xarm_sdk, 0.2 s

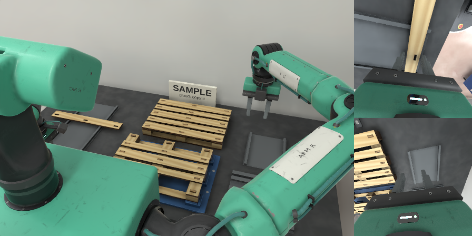R 701 -298 129, 0 0 -100, 0 -100 0, 45. L 394 342 22, 0 0 -100, -100 0 0, 45. Base. Camera -162 -291 731, 76 24 -60, 30 -96 -1
right.set_servo_cartesian([701.0, -298.1, 128.6, -180.0, 0.2, -0.2])
right.set_gripper_position(346)
left.set_servo_cartesian([394.1, 341.6, 21.8, -179.8, -0.2, -90.2])
left.set_gripper_position(346)
base.move(0.0, 0.0, 0.0)

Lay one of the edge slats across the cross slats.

right.set_servo_cartesian([701.2, -298.1, 128.4, -180.0, 0.2, -0.2])
left.set_servo_cartesian([393.9, 341.6, 21.9, -179.9, -0.2, -90.2])
left.set_gripper_position(3)
base.move(-0.1, 0.1, 0.0)
